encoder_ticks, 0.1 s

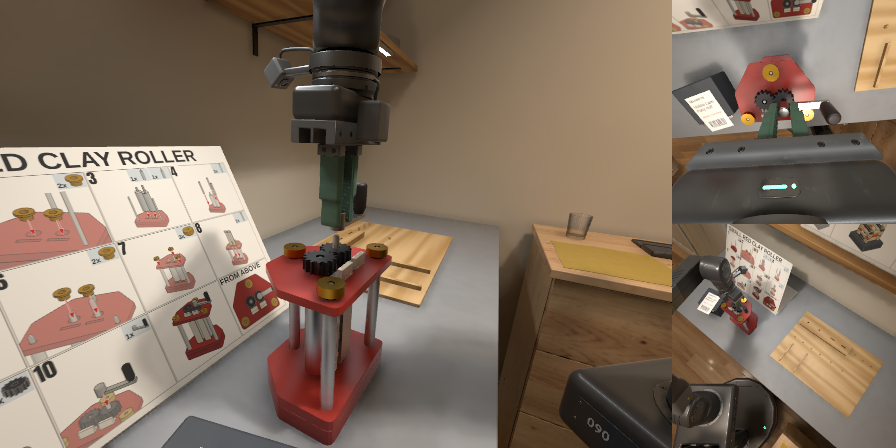R joints 13 24 84 0 71 27, 493 -168 210, 0 0 -100, -64 -77 0, 17. Torso joints 424. Base. Camera 561 150 291, -20 -94 -28, -98 19 4
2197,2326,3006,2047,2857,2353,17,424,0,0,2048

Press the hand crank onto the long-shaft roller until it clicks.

2196,2328,3009,2047,2851,2353,0,424,0,0,2048
